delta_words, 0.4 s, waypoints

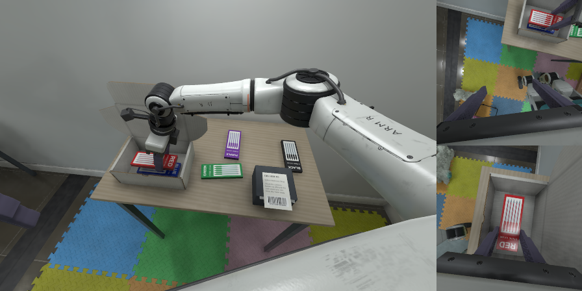R -194 477 334, -25 97 3, 11 0 99, 56. L -371 279 64, 0 100 0, 97 0 24, 128. Base. Head -14 50. Camera 546, 0 77 64, 100 0 0

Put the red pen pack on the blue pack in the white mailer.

R down 33 away 1 tipaway 0 open 12 L right 0 B500500500 E500500
